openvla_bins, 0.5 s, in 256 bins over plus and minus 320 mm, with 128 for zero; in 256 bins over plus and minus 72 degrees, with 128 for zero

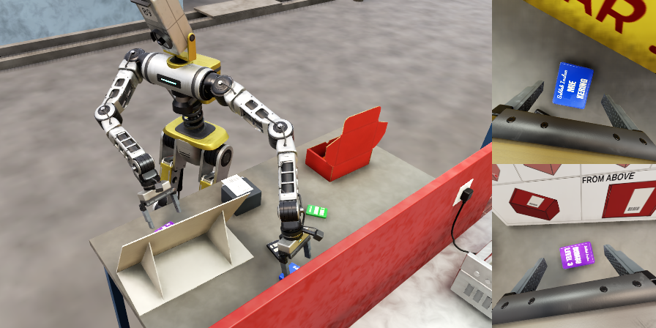R -290 190 1501, 30 91 28, -69 41 -59, 109. L 167 325 1346, 18 88 43, -62 44 -64, 110. Base. Camera 1117, 3 -81 -59

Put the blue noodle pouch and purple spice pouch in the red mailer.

127 143 139 128 128 128 252 127 143 139 128 128 128 255 128 128 128
